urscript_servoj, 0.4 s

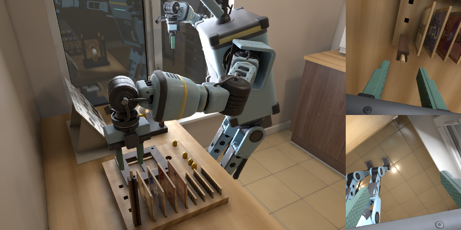R joints 110 93 -62 135 -67 112 -133, 258 -399 346, 0 0 -100, 0 -100 0, 110. L joints 115 69 -86 59 87 -102 -79, 471 635 289, 0 -1 -100, -94 -35 1, 44. Torso joints 475. Base. Camera 404 1211 757, -8 -87 -49, -100 10 -1
servoj([1.9232, 1.6201, -1.0780, 2.3591, -1.1644, 1.9474, -2.3236]) # right
rq_move(0) # right
servoj([2.0106, 1.2096, -1.5009, 1.0338, 1.5162, -1.7735, -1.3875]) # left
rq_move(154) # left
set_torso([0.475])
set_base([0.000, 0.000, 0.0000])

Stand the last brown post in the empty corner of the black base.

servoj([1.9229, 1.6185, -1.0781, 2.3586, -1.1644, 1.9477, -2.3226]) # right
servoj([1.9758, 1.2155, -1.5027, 1.0545, 1.5161, -1.7365, -1.3761]) # left
set_base([0.000, 0.000, -0.0001])
